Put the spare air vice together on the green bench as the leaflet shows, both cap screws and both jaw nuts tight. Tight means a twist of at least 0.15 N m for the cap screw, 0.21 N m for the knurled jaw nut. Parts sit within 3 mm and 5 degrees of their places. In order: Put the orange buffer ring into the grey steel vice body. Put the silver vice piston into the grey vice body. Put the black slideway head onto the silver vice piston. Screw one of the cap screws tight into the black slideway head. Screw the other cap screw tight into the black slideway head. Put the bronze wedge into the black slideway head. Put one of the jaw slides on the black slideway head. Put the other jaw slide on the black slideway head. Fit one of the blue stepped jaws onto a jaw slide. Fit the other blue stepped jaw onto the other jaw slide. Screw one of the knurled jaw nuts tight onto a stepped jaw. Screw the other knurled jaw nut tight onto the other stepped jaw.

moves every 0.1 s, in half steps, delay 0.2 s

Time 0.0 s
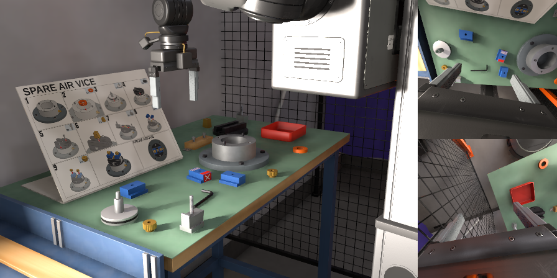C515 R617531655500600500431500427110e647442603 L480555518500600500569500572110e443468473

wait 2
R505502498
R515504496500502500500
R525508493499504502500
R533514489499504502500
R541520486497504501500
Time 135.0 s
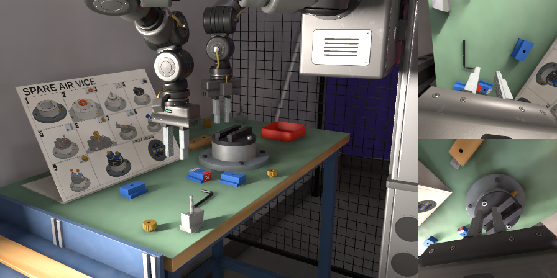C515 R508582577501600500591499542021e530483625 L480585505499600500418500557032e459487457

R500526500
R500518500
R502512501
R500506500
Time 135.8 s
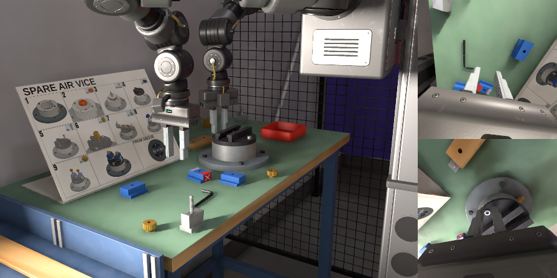C515 R507589578501600500591500542021e530489625 L480585505499600500418500557032e459487457

hold
hold
hold
R500500500500510500500
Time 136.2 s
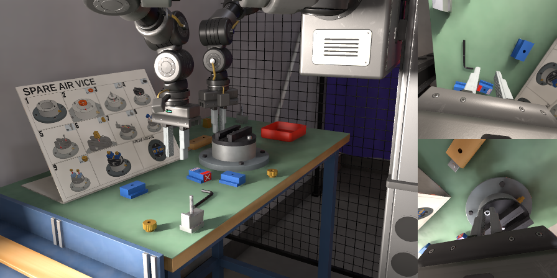C515 R507589578501600500591500542012e530489625 L480585505499600500418500557032e459487457

R500500500500524500500
R500500500500538500500
R500500500500542500500
R500500500500542500500
R500500500500542500500
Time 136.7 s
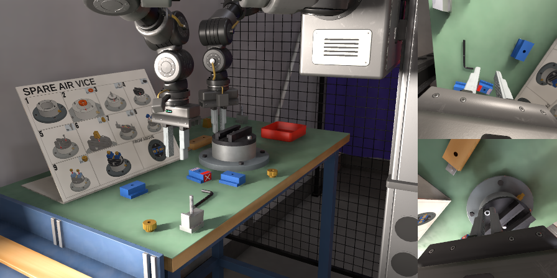C515 R507589578501600500595500530012e530490625 L480585505499600500418500557032e459487457

R500500500500540500500e499504502
R500500500500540500500
R500500500499540502500
R500500500500540500500
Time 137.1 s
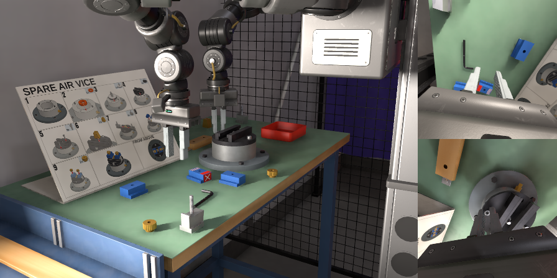C515 R507589578501600499600499503012e530491626 L480585505499600500418500557032e459487457

R500500500500528500500
R501500498500514500500
hold
hold
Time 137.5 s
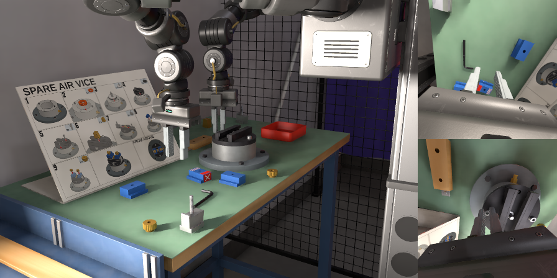C515 R507589578500600499598500478011e531493627 L480585505499600500418500557032e459487456

R500500500500514500500
R500500500500528500500
R500500500500538500500
R500500500500540500500
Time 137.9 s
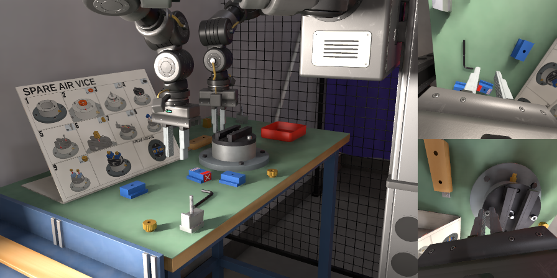C515 R507589578500600499596500474011e531493627 L480585505499600500418500557032e459487456

R500500500500534500500
R500500500500526500500
hold
hold
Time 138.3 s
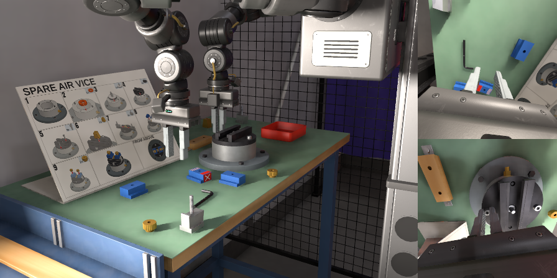C515 R507589578500600499588500452011e531495628 L480585505500600500418500557032e459487456

hold
R500500500500502500510
R500500500500502500508
hold
hold
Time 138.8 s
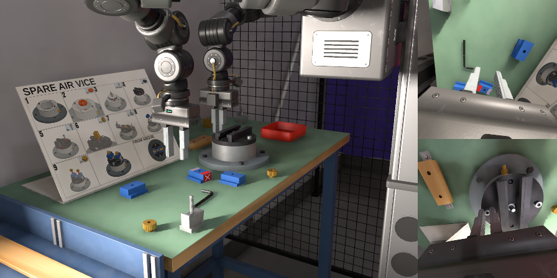C515 R507589578500600499585500447011e531495628 L480585505499600500418500557032e459487456

hold
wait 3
R501468503500506500500e499472502
R499440513500514500521e506442511
R496436544500532500500e520440535
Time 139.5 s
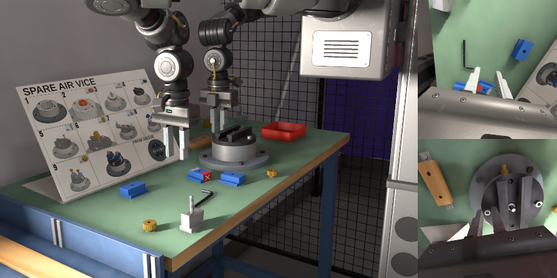C515 R507589578500600499584500446019e531495628 L480585505499600500418500557032e459487456

R496458579500546500500e535452555
R491480605500556500500e542462563
R488498615500556500500e547478567
R490512616498558499500e546500560
